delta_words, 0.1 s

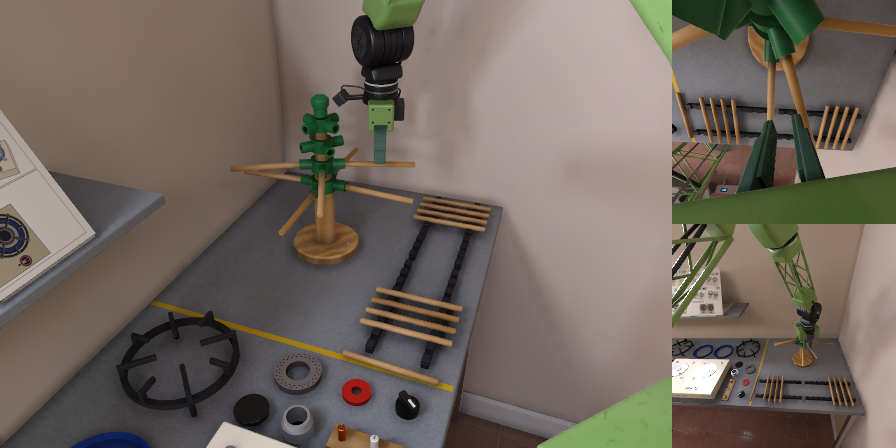R 77 463 950, 0 100 0, 6 0 100, 21. Base. Camera 688, -1 54 84, 100 3 0

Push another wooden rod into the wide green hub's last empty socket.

R right 19 down 7 near 51 cw 6
